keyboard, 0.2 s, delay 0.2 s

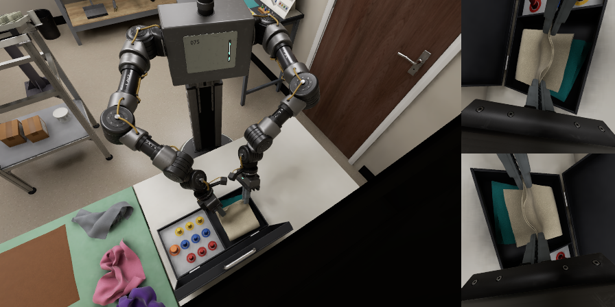R 8 919 317, 51 82 -28, 41 -51 -75, 3. L 104 920 371, -3 82 -57, -42 51 75, 3. Base. Camera 1835, 4 84 55, 100 -5 0

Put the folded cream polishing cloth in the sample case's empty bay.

R> a2 f4 w3 x3 L> a2 f3 w2 x3
